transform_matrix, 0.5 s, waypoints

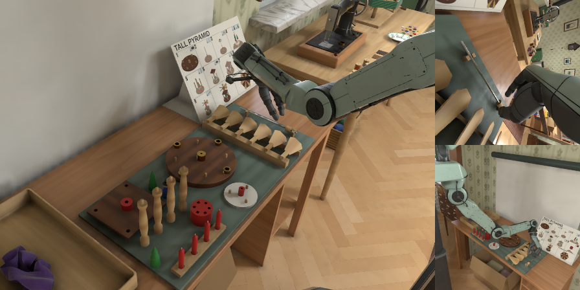R 561 -254 84, -57 4 -82, 13 -98 -14, 17, tips 20 31 149, 20 81 150, 8 53 89, -14 49 79. Base. Camera 30 777 821, 48 -62 -62, -75 -66 8
matrix: 0.811 0.129 -0.570 0.561 0.185 -0.982 0.042 -0.254 -0.555 -0.140 -0.820 0.084; gripper: 0.017; thumb: 0.020 0.031 0.149; index: 0.020 0.081 0.150; middle: 0.008 0.053 0.089; ring: -0.014 0.049 0.079
base: 0.000 0.000 0.000

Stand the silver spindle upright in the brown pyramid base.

matrix: 0.810 0.080 -0.582 0.550 0.133 -0.990 0.049 -0.273 -0.572 -0.117 -0.812 0.066; index: 0.020 0.082 0.150; ring: -0.014 0.048 0.079
